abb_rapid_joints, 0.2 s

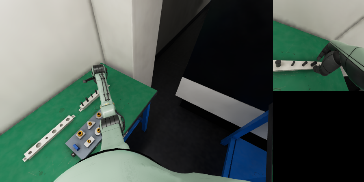R joints 5 39 67 4 -70 -7, 819 -35 93, -2 1 -100, 100 2 -2, 13, tips 19 33 148, 20 79 150, 8 53 90, -13 48 80. Torso joints 664. Base. Camera 101 -31 819, 58 -26 -77, -41 -91 0
MoveAbsJ [5.4,38.8,67.4,4.4,-70.3,-6.7], vmax, fine, tool0;
g_MoveTo 13.3;
Set_thumb [19.4,33.3,148.4];
Set_index [20.5,78.8,150.4];
Set_middle [8.0,52.6,89.5];
Set_ring [-13.2,48.1,79.6];
Set_torso [664.2];
Set_base [0.0,0.0,0.0];

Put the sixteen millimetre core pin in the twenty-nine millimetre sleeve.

MoveAbsJ [5.4,39.0,64.7,4.4,-67.0,-6.9], vmax, fine, tool0;
g_MoveTo 12.9;
Set_index [20.4,79.0,150.4];
Set_middle [8.0,52.4,89.4];
Set_ring [-13.2,48.2,79.0];
Set_base [0.3,0.0,0.0];
